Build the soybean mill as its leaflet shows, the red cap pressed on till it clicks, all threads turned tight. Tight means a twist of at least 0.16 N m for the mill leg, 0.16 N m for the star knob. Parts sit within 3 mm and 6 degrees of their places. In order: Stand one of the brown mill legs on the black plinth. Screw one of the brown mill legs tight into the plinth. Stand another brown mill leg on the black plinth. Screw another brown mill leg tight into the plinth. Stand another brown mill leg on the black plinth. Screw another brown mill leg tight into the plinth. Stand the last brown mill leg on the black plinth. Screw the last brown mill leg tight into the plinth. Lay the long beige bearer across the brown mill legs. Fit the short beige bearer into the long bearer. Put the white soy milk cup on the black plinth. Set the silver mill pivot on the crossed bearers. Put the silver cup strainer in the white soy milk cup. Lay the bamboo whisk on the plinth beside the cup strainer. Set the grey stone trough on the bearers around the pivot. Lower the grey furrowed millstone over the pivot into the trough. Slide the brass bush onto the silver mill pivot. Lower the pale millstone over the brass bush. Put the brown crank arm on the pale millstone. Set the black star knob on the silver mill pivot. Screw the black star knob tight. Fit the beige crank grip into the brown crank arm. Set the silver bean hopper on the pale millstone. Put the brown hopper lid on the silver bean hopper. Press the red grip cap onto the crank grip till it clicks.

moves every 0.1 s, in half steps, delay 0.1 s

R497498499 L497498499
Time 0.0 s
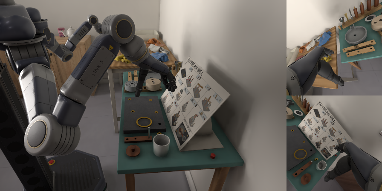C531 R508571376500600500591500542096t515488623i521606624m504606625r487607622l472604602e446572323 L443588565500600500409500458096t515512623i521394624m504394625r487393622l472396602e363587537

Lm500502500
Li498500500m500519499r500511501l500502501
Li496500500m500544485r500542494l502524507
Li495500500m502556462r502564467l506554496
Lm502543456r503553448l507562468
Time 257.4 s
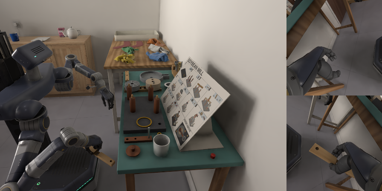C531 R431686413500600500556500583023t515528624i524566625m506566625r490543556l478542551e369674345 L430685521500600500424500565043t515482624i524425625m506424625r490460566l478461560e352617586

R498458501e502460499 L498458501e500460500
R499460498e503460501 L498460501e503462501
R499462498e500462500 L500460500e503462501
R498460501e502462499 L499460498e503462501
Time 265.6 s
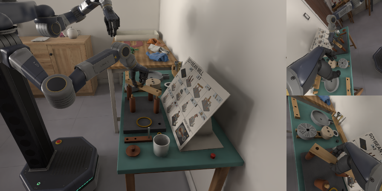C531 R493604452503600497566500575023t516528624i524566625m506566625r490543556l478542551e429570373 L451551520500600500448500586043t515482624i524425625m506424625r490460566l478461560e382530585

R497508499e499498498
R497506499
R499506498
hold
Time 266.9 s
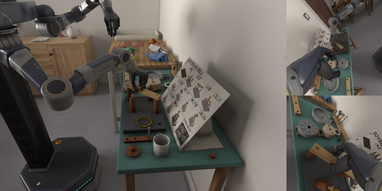C531 R493610452504600497566500575023t516528624i524566625m506566625r490543556l478542551e427573373 L451551519500600500448500586043t515482624i524425625m506424625r490460566l478461560e382530585

hold
hold
R499498498
hold
hold
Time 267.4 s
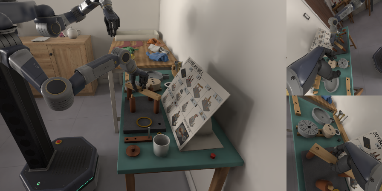C531 R493610452504600497566500575023t516528624i524566625m506566625r490543556l478542551e427573373 L451551520500600500448500586043t515482624i524425625m506424625r490460566l478461560e382530585

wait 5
R497502499t500514496i499493498m500493497
Rt500504499i500498499m500498499
Rt500499500i500501500m500501500
Rt500498500i500502500m500502500
Rt500497500i500503500m500503500
Rt500495500i500505500m500505500
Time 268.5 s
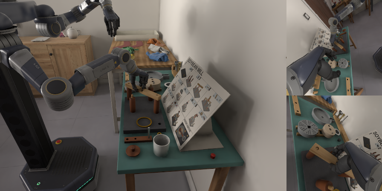C531 R493610452504600497566500575026t515526624i524567625m506568625r490543556l478542551e427573373 L451551520500600500448500586043t515482624i524425625m506424625r490460566l478461560e382530585

Rt500494500i500506500m500505500r500499502l500499501
Rm500504500r500498506l501498505
R499498498500502500500r500498505l500499504
Ri500501501r501497505l501498504
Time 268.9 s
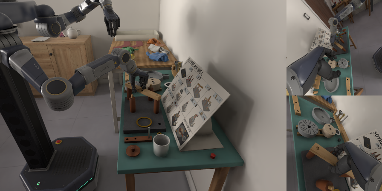C531 R493610452504600496566500575037t515521624i524573625m506573625r490542558l478541552e427573373 L451551520500600500448500586043t515482624i524425625m506424625r490460566l478461560e382530585

R498498501500500500500t500499501m500501501r501498503l501498503
Rr500499503l501499503
Rr500500502
hold
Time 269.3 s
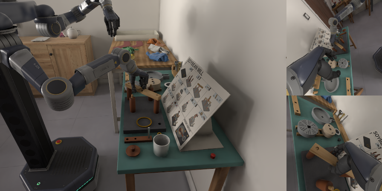C531 R493610452504600496566500575040t515519625i524575626m506575626r490539564l479538558e427573374 L451551520500600500448500586043t515482624i524425625m506424625r490460566l478461560e382530585

R499488498r500501501l500500501 L501508502500496500500
R497468499r500501501l500500501 L506526508500488500500
R494448485r500501501 L510548518500476500500
R486434463r500500501 L514568527502468499500e470522511
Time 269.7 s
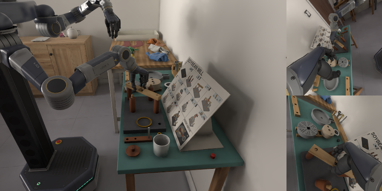C531 R493606452504600496566500575040t515519625i524575626m506575626r490540565l479539559e428572373 L452555521500600500443500582043t515482624i524425625m506424625r490460566l478461560e381531585

R478430435501502502500 L519582533502460499500e465522511
R471432414 L522594536500454500500e470520507
R467440401e458484440 L525600537499452498500e474524505
R468444396501502502500e452482440 L526602539501450497500e482524504
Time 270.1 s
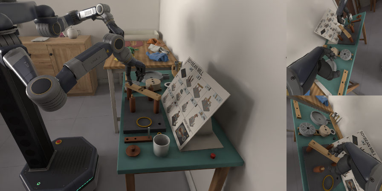C531 R488591437504600497567500574040t515519625i524575626m506575626r490540566l479539559e424567364 L457575529499600500420500560043t515482624i524425625m506424625r490460566l478461560e374536587

R467446394502502504500e450484446 L524604540502450499500e492524501
R465448395e450486450 L524604540500450500500e503528501
R467448394501502502500e449484454 L527604541501452497500e509536496
R466448393501502502500e450484461 L526604539501452497500e517548495
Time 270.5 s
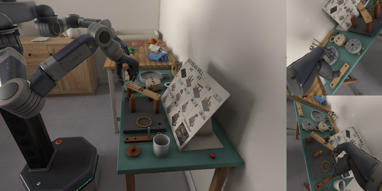C531 R482581417503600498568500574040t515519625i524575626m506575626r490540566l479539559e413564352 L462595537499600499405499531043t515482624i524425625m506424625r490460566l478461560e371542588

R464448393e452484464 L522598534502456499500e520558491
R465448395501502502500e456480469 L517588530502464499500e518560490
R467448394502502504500e459476472 L513572520501474497500e514554487
R467448394e464472477 L508556514502482499500
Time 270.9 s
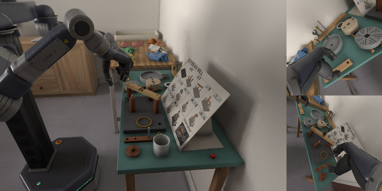C531 R474568390502600499569500572040t515519625i524575626m506575626r490540566l479539559e401560343 L467619545500600500400500497043t515482624i524425625m506424625r490460566l478461560e375553586

R465448395501502502500e464470479 L504542509502490499500
R465448395 L502528504
R469452404501502502500 L498518501
R473460422 L498508501
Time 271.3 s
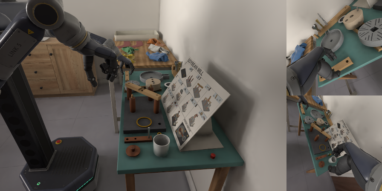C531 R467556367501600500570500572040t515519625i524574626m506575626r490540566l479539559e393555339 L468627546500600500400500491043t515482624i524425625m506424625r490460566l478461560e376560585

R480472445e483474492
R487482464e486474493 L500500500
R491490480e491480495
L498500501
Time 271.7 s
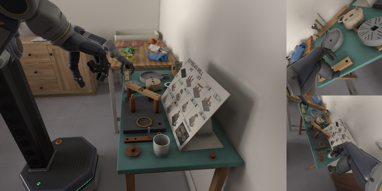C531 R463551356500600500570500571040t515519625i524574626m506575626r490540566l479539559e389549337 L469628546500600500400500491043t515482624i524425625m506424625r490460566l478461560e376561584

R498498501
hold
hold
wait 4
L498510501
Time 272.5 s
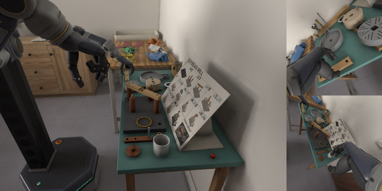C531 R463551356500600500570500571040t515519625i524574626m506575626r490540566l479539559e388548336 L469628546500600500400500491043t515482624i524425625m506424625r490460566l478461560e376561584

L498520501
L498528501
L498530501
L497526499
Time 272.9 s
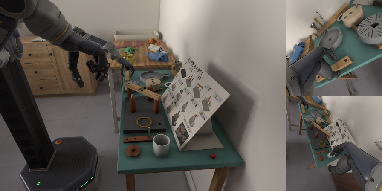C531 R463551356500600500570500571040t515519625i524574626m506575626r490540566l479539559e388548336 L469632546500600500400500491043t515482624i524425625m506424625r490460566l478461560e376564584

L498518501
L498510501
L498504501
L498502501
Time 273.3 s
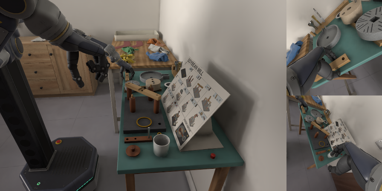C531 R463551356500600500570500571040t515519625i524574626m506575626r490540566l479539559e388548336 L469637546500600500400500491043t515482624i524425625m506424625r490460566l478461560e375567583

hold
hold
Lt500495500i500504500m500504500
Lt500487500i500512500m500512500
hold
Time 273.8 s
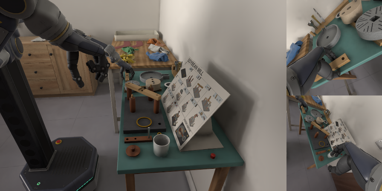C531 R463551356500600500570500571040t515519625i524574626m506575626r490540566l479539559e388548336 L469637546500600500400500491042t515482625i524425625m506425625r490460566l478461560e375567583

Lt500495499i500502500m500502500
Lt501490498i499503499m500502499r500500499l501500499
Lt501486496i499506498m500505498r500500497l501500497
L498496501t502481495i499509498m500509497
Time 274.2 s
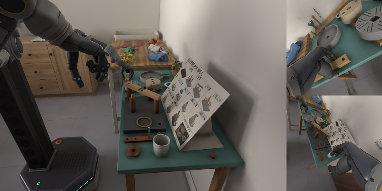C531 R463551356500600500570500571040t515519625i524574626m506575626r490540566l479539559e388548336 L469637546500600500400500491027t515475624i524433625m506432625r490460566l479461560e375567583

R496498502 L499478498i499509498r500500497e506484504
L500456491r500500497l501500497e510468509
L505436472500506500500e520464506
L509426450500512500500r500500497e532460503
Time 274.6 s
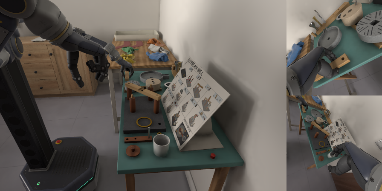C531 R463551356500600500570500571040t515519625i524574626m506575626r490540566l479539559e388548336 L469632546501600500400501491023t515472624i524434625m507434625r490460562l479461556e376564584

L515426424500518500500r500500497l500500498
L519434404500522500500
L523442394500524500500e575472478
L523450389500524500500r500499498l500499498e582474468
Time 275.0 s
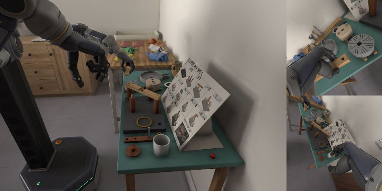C531 R463551356500600500570500571040t515519625i524574626m506575626r490540566l479539559e388548336 L472617530501600500400501503023t515472624i524434625m507434625r490460559l479461554e386556583

L523454387500524500500e584476459
L523456387500526500500e583478450
L523456387498526501500e577482447
L523456387498526501500r500499499l500499499e576480438
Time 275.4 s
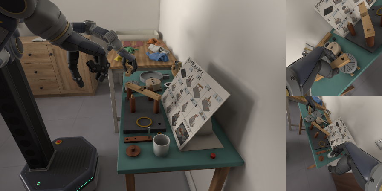C531 R463551356500600500570500571040t515519625i524574626m506575626r490540566l479539559e388548336 L478607505500600501402500522023t515472624i524434625m507434625r490459557l479460552e405551574

L523458387499526498500e572478431
L525456388499524498500e566478427
L523456389500524500500r499498499l500499500e561482421
L523460387500526500500e557486412
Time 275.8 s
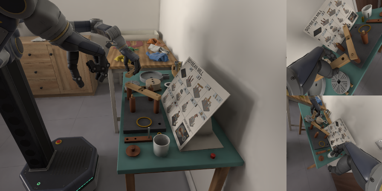C531 R463551356500600500570500571040t515519625i524574626m506575626r490540566l479539559e388548336 L484597479500600500409500541023t515472624i524434625m507434625r490458556l478459551e421546559

L524466385499526498500e548488411
L523478387499526498500e540496408
L520500402497522499500e529508417
L516522423497518499500
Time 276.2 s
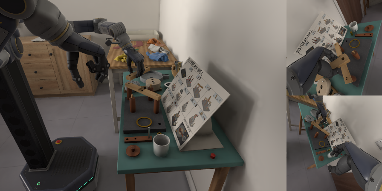C531 R463551356500600500570500571040t515519625i524574626m506575626r490540566l479539559e388548336 L489590454500600501419499558023t515472624i524434625m507434625r490457556l478458551e432543539

L508538453499512498500
L504544479
L500536496
L498524501
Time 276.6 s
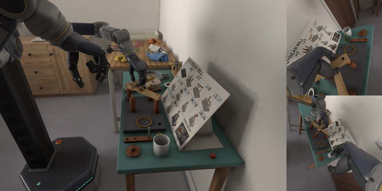C531 R463551356500600500570500571040t515519625i524574626m506575626r490540566l479539559e388548336 L492596441500600500425500566023t515472624i524434625m507434625r490457556l478458551e435548528

L496514502
L498506501
hold
hold
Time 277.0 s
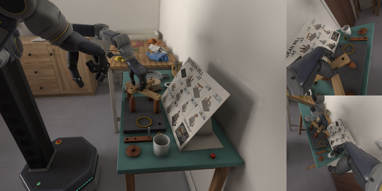C531 R463551356500600500570500571040t515519625i524574626m506575626r490540566l479539559e388548336 L492602441500600500424500565023t515472624i524434625m507434625r490457556l478458551e434550528

hold
L497498503
L497500503
L497504503502500499500
L498508501503500497500
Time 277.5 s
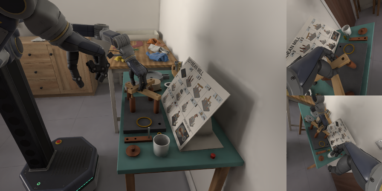C531 R463551356500600500570500571040t515519625i524574626m506575626r490540566l479539559e388548336 L492602441500600500424500565023t515472624i524434625m507434625r490457556l478458551e434550528

L498510501
L496510502501500497500
L497508503
L497506503e501498497
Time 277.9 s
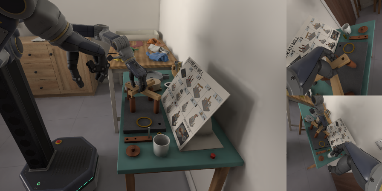C531 R463551356500600500570500571040t515519625i524574626m506575626r490540566l479539559e388548336 L492605441502600502424501565023t515472624i524434625m507434625r490457556l478458551e434551527

L497506503e503494497
L499506503e501500497
Le500506496
hold
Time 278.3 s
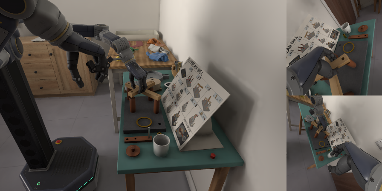C531 R463551356500600500570500571040t515519625i524574626m506575626r490540566l479539559e388548336 L492606441502600502424501565023t515472624i524434625m507434625r490457556l478458551e434551528

L496500502
hold
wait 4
L497496503
hold
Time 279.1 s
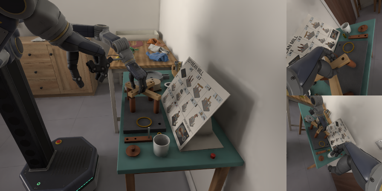C531 R463551356500600500570500571040t515519625i524574626m506575626r490540566l479539559e388548336 L492606441502600502424501565023t515472624i524434625m507434625r490457556l478458551e434551528

hold
hold
L498504501500498500500
L498510501
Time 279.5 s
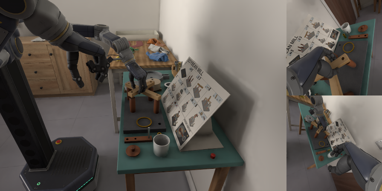C531 R463551356500600500570500571040t515519625i524574626m506575626r490540566l479539559e388548336 L492606441502600502424501565023t515472624i524434625m507434625r490457556l478458551e434551528

L496512502
L497510503
L499508503
L499508503
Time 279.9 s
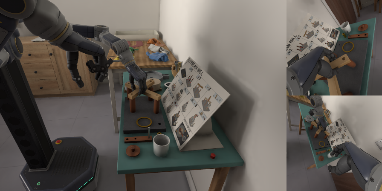C531 R463551356500600500570500571040t515519625i524574626m506575626r490540566l479539559e388548336 L492608441502600502424501565023t515472624i524434625m507434625r490457556l478458551e434552527

hold
L498498501500500500500
hold
hold
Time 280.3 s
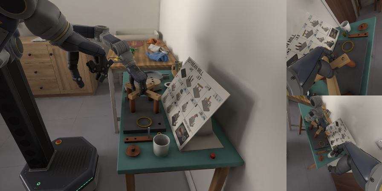C531 R463551356500600500570500571040t515519625i524574626m506575626r490540566l479539559e388548336 L492610441502600502424500565023t515472624i524434625m507434625r490457556l478458551e434553527

Lt501488497i499507498m499506498
Lt500496499i500502499m500502499
Lt500501500i500499500m500499500
Lt500502500i500498500m500498500
Lt500503500i500497500m500497500
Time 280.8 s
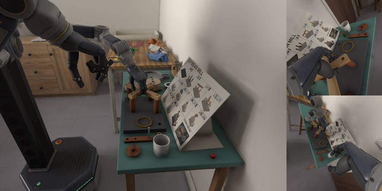C531 R463551356500600500570500571040t515519625i524574626m506575626r490540566l479539559e388548336 L492609441502600502424500565025t515473624i524433625m507433625r490457556l478458551e434553527

Lt500504500i500496500m500496500
Lt500506500i500494500m500494500r500502504l501502503
Lr500501503l500501503
L497498503r500502507l501502506
